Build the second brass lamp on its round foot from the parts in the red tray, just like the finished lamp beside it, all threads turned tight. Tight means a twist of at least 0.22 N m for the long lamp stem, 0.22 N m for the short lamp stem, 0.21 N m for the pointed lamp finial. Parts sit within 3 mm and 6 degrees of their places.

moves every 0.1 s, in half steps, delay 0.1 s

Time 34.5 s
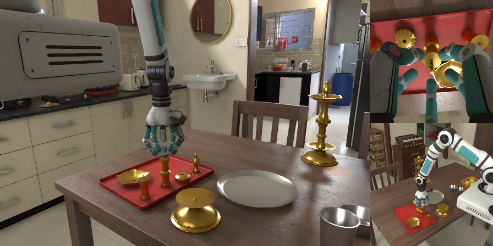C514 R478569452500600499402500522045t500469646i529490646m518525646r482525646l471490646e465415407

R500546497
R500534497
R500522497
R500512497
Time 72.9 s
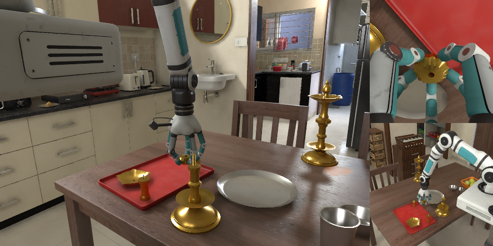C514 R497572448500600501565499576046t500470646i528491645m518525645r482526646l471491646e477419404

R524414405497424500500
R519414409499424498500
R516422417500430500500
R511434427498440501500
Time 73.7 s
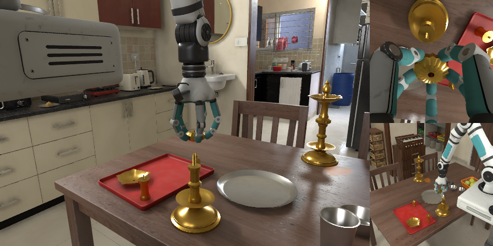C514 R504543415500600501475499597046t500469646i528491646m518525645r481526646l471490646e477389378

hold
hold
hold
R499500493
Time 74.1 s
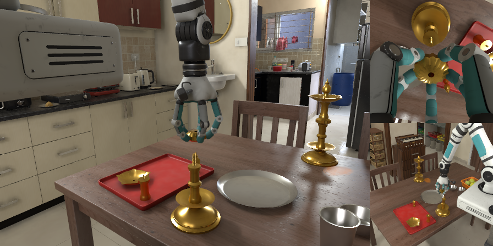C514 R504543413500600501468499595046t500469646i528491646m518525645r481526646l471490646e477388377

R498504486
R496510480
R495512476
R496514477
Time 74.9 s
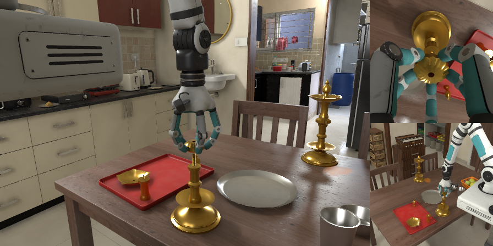C514 R502548407500600500469500595046t500469646i528491646m518524645r481525646l471490646e480390378

R500504497
R500504497
R500504497
R500504497
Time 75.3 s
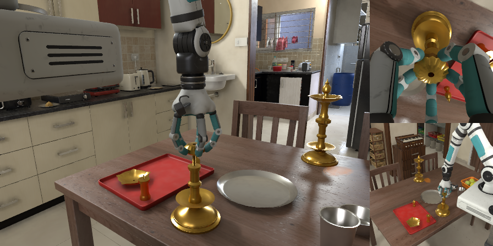C514 R503550407500600500468500595045t500469646i528490646m518524645r482525646l471490646e481391379

R500504497
R500504497
R500506497
R502504499
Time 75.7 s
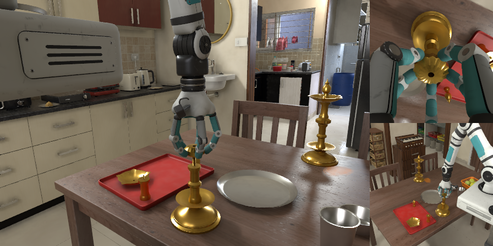C514 R502551407500600500468499595046t500469646i528490646m518524645r482525646l471490646e481392379

hold
hold
R500506497
R500514497
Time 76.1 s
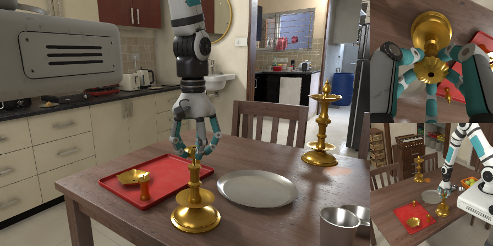C514 R503552407500600500469500595045t500469646i528490646m518524645r482525646l471490646e482393380

R502516499
R502514499
R500516497i492504497m496493498
R500516497
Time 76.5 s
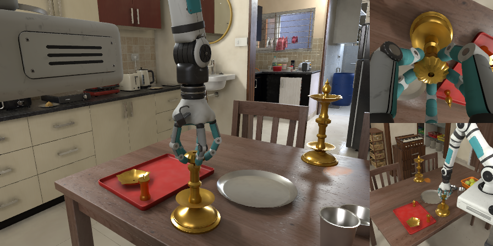C514 R502556407500600500468500595046t500469646i528490646m518524645r482525646l471490646e483396382

R500510497
R500504497
R500502497
hold
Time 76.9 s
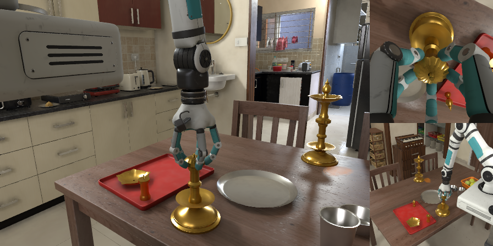C514 R503558407500600500468500595046t500469646i528491646m518524646r482526646l471490646e484398384

hold
R500498497
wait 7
Rt500506498i494502498m497495498r503492497l507502498
R502500499500502500500t500502499i498501499m499498499r501498499l502501499
Rt500499500i501500500m500501500r500501500l499500500
Rm501501500
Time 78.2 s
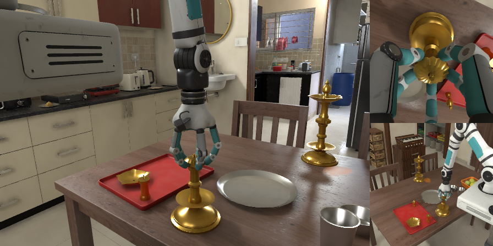C514 R503558407500600500469500595046t500469646i528491646m518525646r481526646l471490646e485398384

Rt500499500i501500500r499500500
Rt500499500i501500500m501501500r499500500l499499500
Rt500496500i503499500m502503500r497502500l496499500
Rt500493500i507498500m503505500r496505500l494498500
R500494497t500494500
R500490497500498500500t500497500r498503500
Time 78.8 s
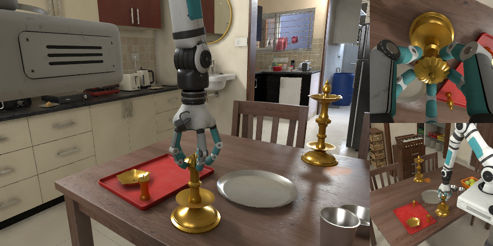C514 R503558407500600500469500595053t500466646i531490646m520527646r480528646l468490646e485398384

R499482498l498499501
R497476497500502500500m501501501r500500501
R499476496
R500480497
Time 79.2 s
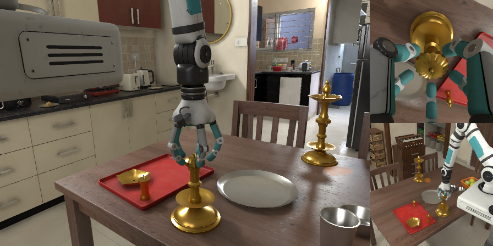C514 R503555407500600500469500595062t500461646i537488646m522531646r477532646l464488646e483395382

R502488499
hold
hold
R500484500t500501500i499500500m499498500r501498500l502501500
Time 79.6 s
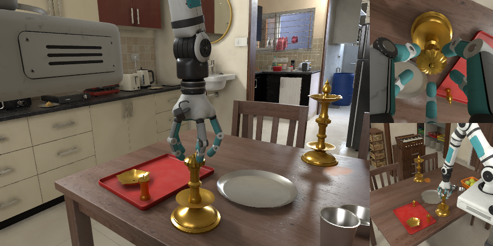C514 R503552407500600500470500595062t500461646i537488646m523532647r477532647l463488647e482394381

R501468507502498499500t500505500i496501500m497495500r503495500l505502500
R504464526506490495500
R507470544514484488500t500505500m497495500r503495500l505502500
R505486554526480481500t500504500i496501500m497497500r503497500l504501500
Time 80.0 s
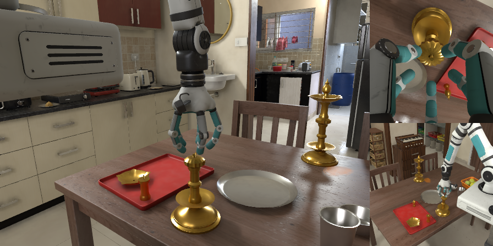C514 R503547410502600502466499594055t500465646i534489646m521528647r479528647l467489647e479390378

R500502555535478473500i496501501
R496510554542478466500i498501500m498497499r502497499l503501499
R492512552546478465500t500507498i491503497m493491496r507491496l510504496
R486516551546478465500t500501500i499501500m500499500r500499500l500501500
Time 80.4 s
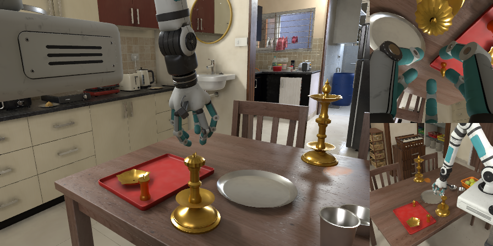C514 R504547424518594527450485585047t500469646i531490647m518525647r482525647l470490647e476390381

R476520555541474465500m501502501r499502501l498499501
R454528563525462468500t500497501l495498502
R431536567505452475500
R416540549488450484500r499501500
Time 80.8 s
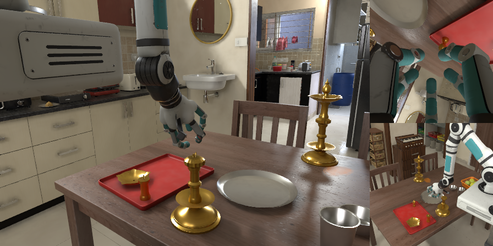C514 R499551438530577556428479567044t500470646i529491646m517524647r483524647l471491646e475401393

R411540522475452490500
R426534500460462500500
R447526490450472509500
R456520483445476513500
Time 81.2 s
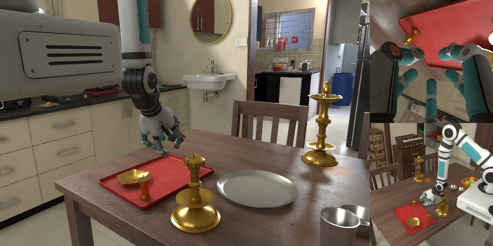C514 R480560444518585550409495540046t500469646i529491647m518525647r482525647l471490647e466406401

R459520477445478513500
R458522473450480512500
R460526469455480510500
R464532470471482506500
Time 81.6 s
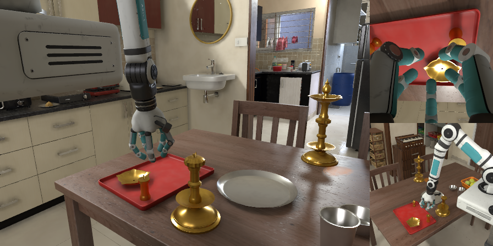C514 R470566439504599515403500525046t500469646i529491647m518525647r482525647l471490647e461406402

R476538476485486505500
R487532482
R495522491500498500500
hold
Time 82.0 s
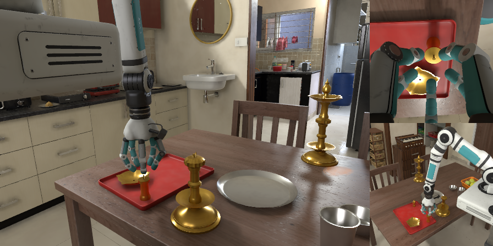C514 R464573434500600500401500515046t500469646i529491647m518525647r482525647l471490647e459412407

R500502497500500500500
R500498497
hold
R500500497
R500506494
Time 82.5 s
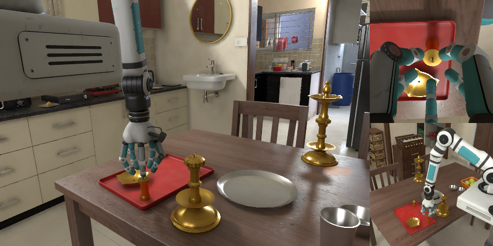C514 R464575434500600500401500515046t500469646i529491647m518525647r482525647l471490647e459414408

R500514494
R502524496
R502532496
R500538497
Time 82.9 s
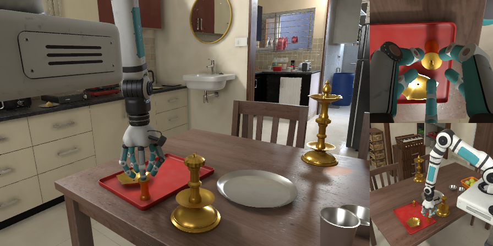C514 R464577433500600500401500515046t500469646i529491647m518525647r482525647l471490647e459417409

R500540497
R500534497
R500526497
R502516499
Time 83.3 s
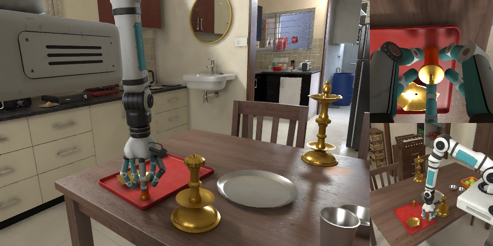C514 R464586433500600500401500515046t500469646i529491647m518525647r482525647l471490647e460424412

R502508499
hold
hold
hold
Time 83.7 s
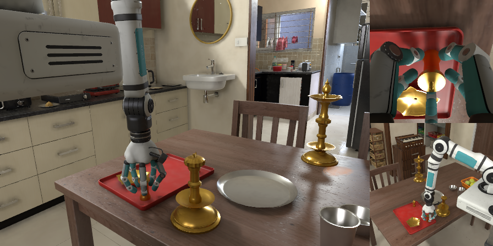C514 R464589433500600500401500515046t500469646i529491647m518525647r482525647l471490647e460427413

Rt500503500i497501500m498497500r502497500l503501500
Rt500507500i493502500m496494500r504494500l507502500
Rt500510500i490503500m494491500r506492500l510503500
Rt500511500i489503500m493490500r507491500l511504500
Rt500511500i488504500m493490500r507490500l511504500
Rt500503500i497501499m498497499r502498499l503501499
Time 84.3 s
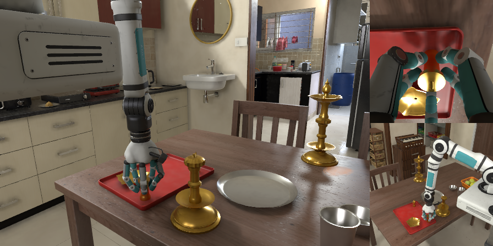C514 R464589433500600500401500515028t500479647i521493647m513518647r487518647l479493647e460427413

Rt500504497i493502496m495494495r504495496l506502496
Rt500508494i488504491m492489491r507490492l511503492
Rt500510493i486505490m491487490r509488491l514504491
Rt500506496i491503494m495491494r505493495l508502495
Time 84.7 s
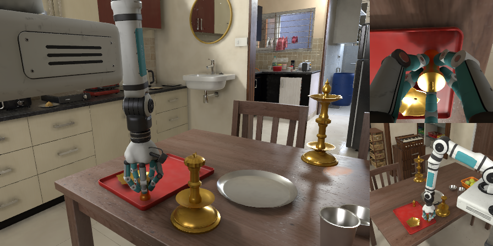C514 R464590433500600500401500515022t500481646i518494647m511516647r489515646l482494646e460427413

Ri492503496m495492495
hold
Rt500506497
hold
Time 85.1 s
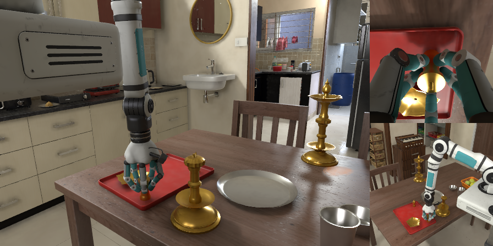C514 R464590433500600500401500515021t500481646i518494646m511515646r489515646l482494645e460427413

hold
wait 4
R500490497
R500482497
R503468497
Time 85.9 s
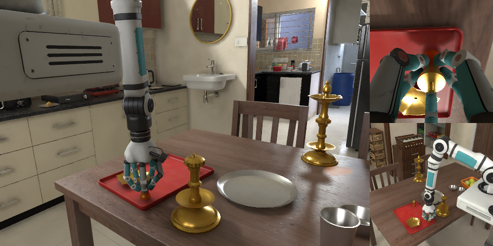C514 R464589433500600500401500515021t500481646i518494646m511515646r489515646l482494645e460426413

R505454496500498500500t500507497i490503495
R513436494500494500500t500508496i489504494m493490494r506492495l510503495
R525424486500486500500t500509495i487504493m492489493r507491494l511503494
R546418474500472500500m492488493r507490494l512503494
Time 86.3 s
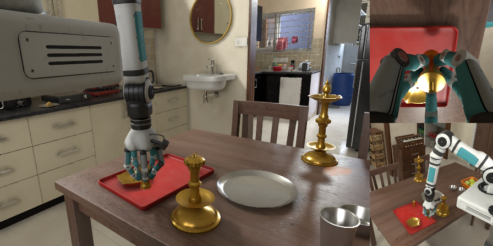C514 R466578432500600500401500511021t500481646i518494646m511515646r489515646l482494645e460418409

R562414462500462500500
R568414457498458501500
R569414454500456500500
R566414451500454500500
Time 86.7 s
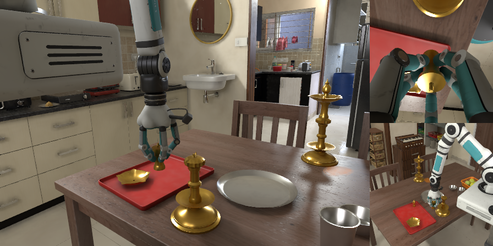C514 R479559424500600500402500482021t500481645i518494646m511515646r489515646l482494645e467402397

R562416449499454498500
R556424452499458498500
R549434455499462498500
R540450460500468500500
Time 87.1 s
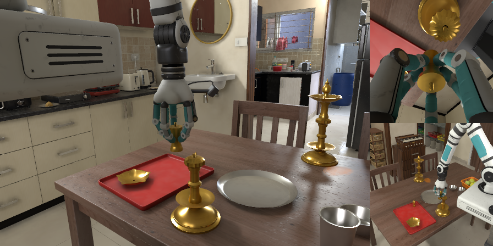C514 R492542414500600501413500451021t500481645i518494646m511515646r489515646l482494645e471388380

R531464465500474500500
R523482475499482498500
R515494484497488500500
R508498491
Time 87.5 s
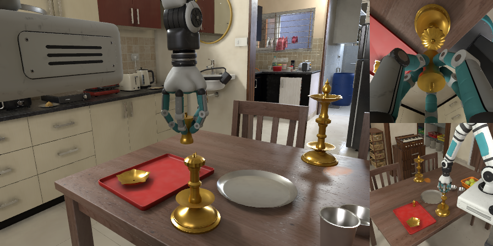C514 R498536408500600500422500437021t500481645i518494646m511515646r489515646l482494645e472382371

R502498496500498500500
hold
hold
hold
hold
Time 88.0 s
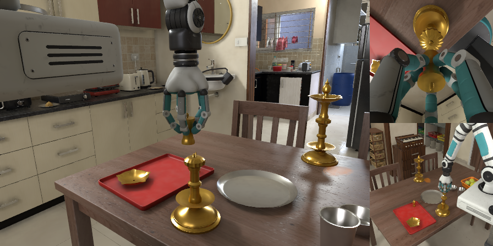C514 R499537407500600500424500435021t500481645i518494646m511515646r489515646l482494645e472382371

hold
R500500497
hold
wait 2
R507502499
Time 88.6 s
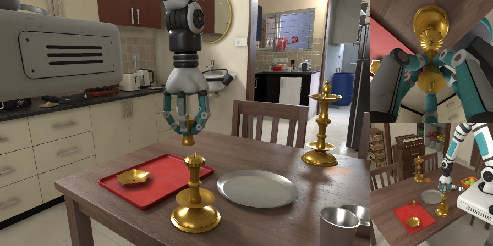C514 R499537407500600500424500435021t500481645i518494646m511515646r489515646l482494645e473383371

R513508500t500509495i487505492m492488492
R516516500
R516520500
R509516498
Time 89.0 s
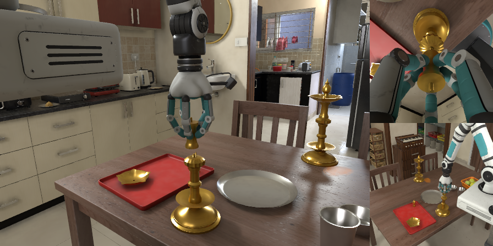C514 R501540407500600500424500435021t500481645i517494646m511515646r489515646l482494645e475385373

R503510497
R500506497
R502504499
R502504499
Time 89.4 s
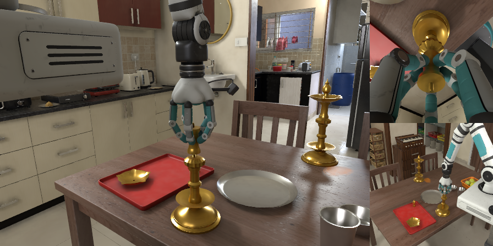C514 R502543407500600500424500435021t500481645i517494646m511515646r489515646l482494645e477387375

R500504497
R500502497
R499502498
R499504498
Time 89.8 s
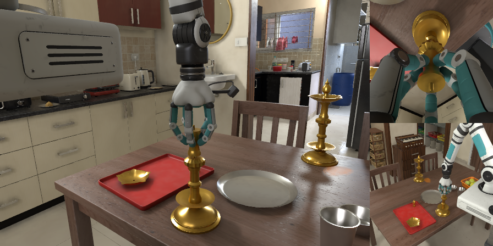C514 R502545407500600500424500435021t500481645i517494646m511515646r489515646l482494645e478388376

R500506497
hold
hold
R500500497500544500500
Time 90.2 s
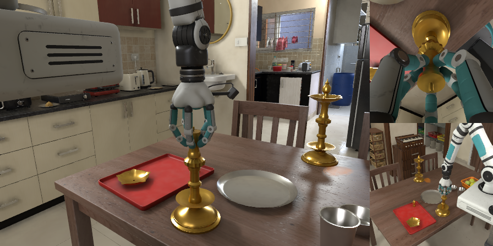C514 R502546407500600500424500435021t500481645i517494645m511515646r489515646l482494645e478389377

R499498498500588500500
R500498500500602500500
R502498499500602500500
R500498497502602499500i487505493r506490494l512502494
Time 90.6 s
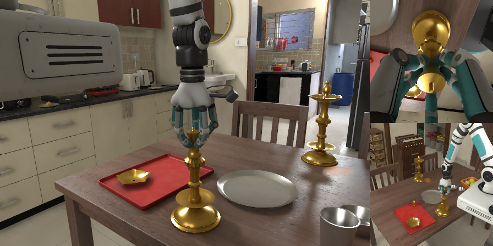C514 R502546408500600500400500492021t500481645i518494645m511514646r489515646l482494645e478389377

R499498498500602500500
R499498498500604500500
R500498497500604500500
R500498497500602500500
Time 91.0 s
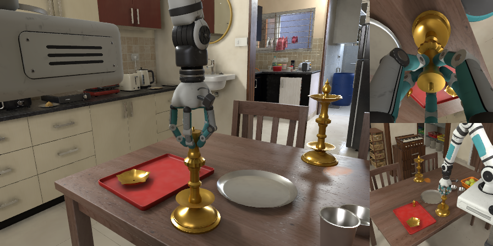C514 R502546408500600500423500564021t500481645i518493646m511514646r489515645l482494645e478389377

R500498497500602500500
R499498498500604500500
R499498498500604500500
R500498497500602500500
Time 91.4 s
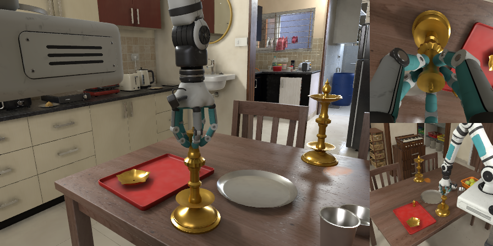C514 R502546408500600500491500600021t500481645i517493646m511514646r489514645l482494646e478389377

R500498497500602500500
R499498498501604502500
R499498498501604502500
R500498497500602500500
